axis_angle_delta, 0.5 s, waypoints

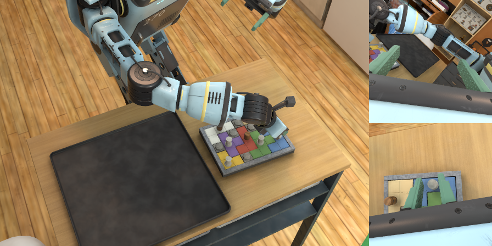R 679 -36 891, 14 58 -80, 97 -23 0, 28. L 404 46 1125, 18 -98 -7, -91 -19 36, 110. Base. Camera 1064 -821 1984, -44 42 -79, 69 72 0

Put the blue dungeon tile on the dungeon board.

right position: -6.4 -2.2 7.4; rotation: -0.43 -0.25 -0.87 0.1; gripper: 4.8
left position: 0.0 0.0 0.0
base: 0.0 0.0 0.0
